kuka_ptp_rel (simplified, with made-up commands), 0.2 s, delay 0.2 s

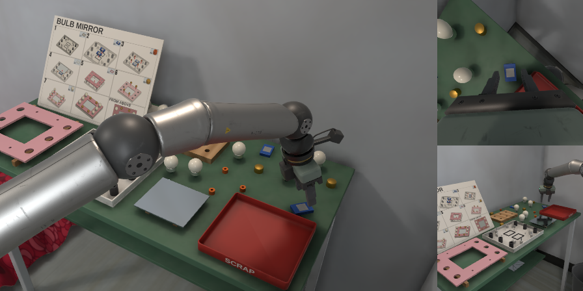R joints 32 63 8 44 -14 57 -158, 709 -391 59, 21 -21 -96, -71 -71 0, 48. Torso joints 414. Base. Camera -29 -535 702, 72 37 -58, 48 -88 3

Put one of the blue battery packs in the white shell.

PTP_REL {A1 -0.03, A2 1.09, A3 -0.13, A4 1.01, A5 -0.25, A6 -2.11, A7 0.43}
